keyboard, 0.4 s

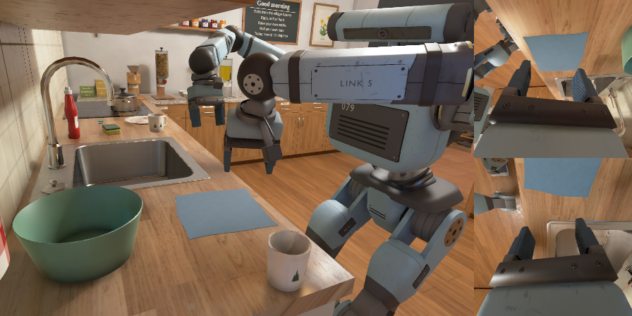R -75 196 864, 14 96 -26, -80 -4 -59, 71. L 31 201 547, -6 96 29, -100 -4 -7, 71. Camera 396, 1 33 94, 100 -4 0

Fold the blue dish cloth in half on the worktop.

R> d17 f61 s55 k1 e15 l3 L> a16 f54 w47 i3 q13 l1
